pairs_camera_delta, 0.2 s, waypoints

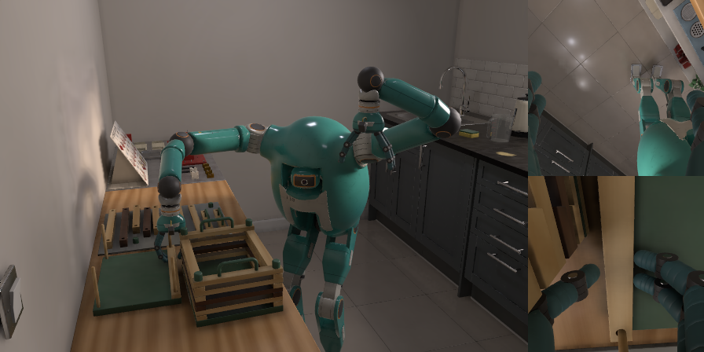R -298 261 1521, -1 96 27, -97 6 -24, 30, tips 0 -23 145, 12 24 147, -12 24 146. L 299 -44 1358, 2 95 31, -88 -13 45, 126, tips 0 75 145, 12 -74 147, -12 -74 147. Base. Camera 1552, -2 -95 -31

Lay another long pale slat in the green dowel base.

R: position x=-1 y=-36 z=-12 rotation rx=-0.2 ry=-0.1 rz=+0.8 grip=+1 thumb thumb_x=+0 thumb_y=-1 thumb_z=+0 index index_x=+0 index_y=+0 index_z=+0 middle middle_x=+0 middle_y=+0 middle_z=+0 | L: position x=+0 y=-1 z=+0 rotation rx=+0.0 ry=+0.0 rz=-0.1 | base forward=+0 left=+0 turn_left=+0.0
